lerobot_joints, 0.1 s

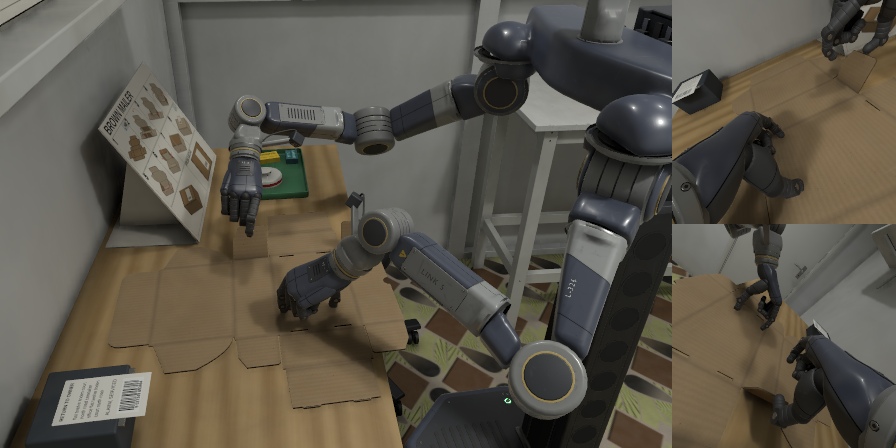R joints 27 65 -49 54 92 -83 -74, 602 -110 72, 10 25 -96, 5 97 25, 34, tips 14 14 110, 15 81 113, 6 44 74, -10 40 66, -21 39 60. L joints 41 52 -80 104 33 -71 60, 512 63 17, 0 -30 -95, -100 0 0, 49, tips 16 -2 124, 16 -89 125, 6 -44 73, -10 -41 65, -21 -40 58. Torso joints 553. Base. Camera 595 849 678, -14 -84 -53, -99 16 0
{"right_j1.pos": 26.8, "right_j2.pos": 64.6, "right_j3.pos": -48.9, "right_j4.pos": 53.8, "right_j5.pos": 92.4, "right_j6.pos": -83.0, "right_j7.pos": -73.7, "right_grip.pos": 35, "right_thumb_x.pos": 13.7, "right_thumb_y.pos": 13.9, "right_thumb_z.pos": 110.1, "right_index_x.pos": 14.7, "right_index_y.pos": 81.5, "right_index_z.pos": 112.5, "right_middle_x.pos": 5.9, "right_middle_y.pos": 43.8, "right_middle_z.pos": 74.4, "right_ring_x.pos": -10.1, "right_ring_y.pos": 40.2, "right_ring_z.pos": 66.3, "right_little_x.pos": -21.4, "right_little_y.pos": 39.1, "right_little_z.pos": 59.8, "left_j1.pos": 41.4, "left_j2.pos": 52.2, "left_j3.pos": -80.5, "left_j4.pos": 103.6, "left_j5.pos": 32.8, "left_j6.pos": -71.3, "left_j7.pos": 60.2, "left_grip.pos": 51, "left_thumb_x.pos": 15.9, "left_thumb_y.pos": -2.5, "left_thumb_z.pos": 123.9, "left_index_x.pos": 15.7, "left_index_y.pos": -88.8, "left_index_z.pos": 125.2, "left_middle_x.pos": 6.2, "left_middle_y.pos": -43.8, "left_middle_z.pos": 73.3, "left_ring_x.pos": -9.6, "left_ring_y.pos": -40.6, "left_ring_z.pos": 64.7, "left_little_x.pos": -21.3, "left_little_y.pos": -39.7, "left_little_z.pos": 58.5, "t1.pos": 553.0, "forward.pos": 0.0, "left.pos": 0.0, "turn_left.pos": 0.0}

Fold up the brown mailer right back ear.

{"right_j1.pos": 23.4, "right_j2.pos": 66.0, "right_j3.pos": -50.4, "right_j4.pos": 51.6, "right_j5.pos": 93.3, "right_j6.pos": -82.9, "right_j7.pos": -73.9, "right_grip.pos": 35, "right_thumb_x.pos": 17.2, "right_thumb_y.pos": 13.8, "right_thumb_z.pos": 110.7, "right_index_x.pos": 14.6, "right_index_y.pos": 81.5, "right_index_z.pos": 112.5, "right_middle_x.pos": 6.0, "right_middle_y.pos": 43.9, "right_middle_z.pos": 74.4, "right_ring_x.pos": -10.1, "right_ring_y.pos": 40.4, "right_ring_z.pos": 66.3, "right_little_x.pos": -20.5, "right_little_y.pos": 39.1, "right_little_z.pos": 59.9, "left_j1.pos": 41.3, "left_j2.pos": 51.3, "left_j3.pos": -81.5, "left_j4.pos": 102.7, "left_j5.pos": 31.9, "left_j6.pos": -70.7, "left_j7.pos": 60.4, "left_grip.pos": 50, "left_thumb_x.pos": 15.3, "left_thumb_y.pos": -4.1, "left_thumb_z.pos": 124.3, "left_index_x.pos": 15.0, "left_index_y.pos": -89.7, "left_index_z.pos": 125.3, "left_middle_x.pos": 6.2, "left_middle_y.pos": -43.8, "left_middle_z.pos": 73.0, "left_ring_x.pos": -9.6, "left_ring_y.pos": -40.6, "left_ring_z.pos": 63.9, "left_little_x.pos": -20.8, "left_little_y.pos": -39.7, "left_little_z.pos": 58.2, "t1.pos": 552.2, "forward.pos": -0.1, "left.pos": 0.1, "turn_left.pos": 0.0}
